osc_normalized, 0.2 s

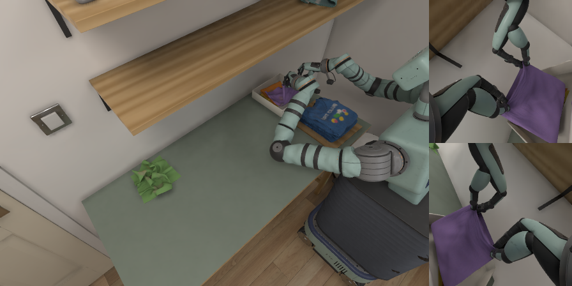R 629 -60 941, 46 6 -88, 78 44 44, 0, tips 11 28 105, 14 40 105, 3 39 106. L 630 37 941, 46 -6 -89, -75 50 -42, 0, tips 13 -33 104, 17 -45 105, 3 -42 106. Base. Camera 62 867 1720, 52 -34 -78, -62 -78 -7

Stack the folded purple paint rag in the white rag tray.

[0.039, -0.004, -0.036, 0.004, 0.072, -0.001, 1.00, 0.000, 0.000, 0.000, 0.000, 0.000, 0.000, 0.000, 0.000, 0.000, 0.032, 0.002, -0.037, -0.004, 0.065, 0.001, 1.00, 0.000, 0.000, 0.000, 0.000, 0.000, 0.000, 0.000, 0.000, 0.000, 0.000, 0.000, 0.000]
